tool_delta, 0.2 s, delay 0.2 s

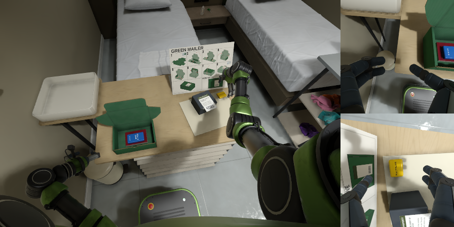R 355 772 671, 11 99 4, 37 -1 -93, 110, tips 0 -64 145, 12 63 147, -12 63 147. L -405 738 229, -18 76 62, 98 7 21, 46, tips 0 33 130, 12 -31 130, -12 -31 131. Base. Head -10 58. Camera 864, 0 85 53, 100 0 0

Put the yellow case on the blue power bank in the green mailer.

R502499503500501501501i500501500m500501500 L500500499500500500501t500500500i500500500m500500500 B500500500 E501500
